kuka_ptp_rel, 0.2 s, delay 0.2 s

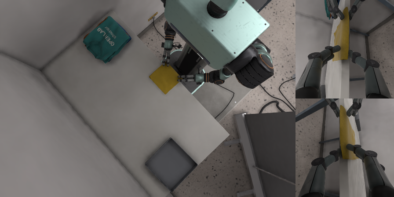R joints -47 -2 71 130 -57 -149, 131 -82 -1, 72 64 -27, 34 0 94, 19, tips 0 -13 146, 12 11 147, -12 36 147. L joints -45 -3 69 126 -59 -148, 131 48 -2, 70 -67 -25, -34 0 -94, 25, tips 0 15 145, 12 -18 146, -12 -35 147. Torso joints 852. Base. Camera 472 101 1322, -7 -7 -99, -74 68 0

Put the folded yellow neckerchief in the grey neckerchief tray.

R: PTP_REL {A1 -0.44, A2 -0.04, A3 0.98, A4 -0.32, A5 0.34, A6 0.51}
R: GRIP(0.0)
R: SET_thumb({thumb_x 0.0, thumb_y 3.6, thumb_z 0.1})
R: SET_index({index_x 0.0, index_y -3.9, index_z -0.8})
L: PTP_REL {A1 -0.40, A2 -0.06, A3 0.87, A4 -0.30, A5 0.27, A6 0.44}
L: GRIP(14.5)
L: SET_thumb({thumb_x 0.0, thumb_y -2.9, thumb_z 0.0})
L: SET_index({index_x 0.0, index_y 2.2, index_z 0.0})
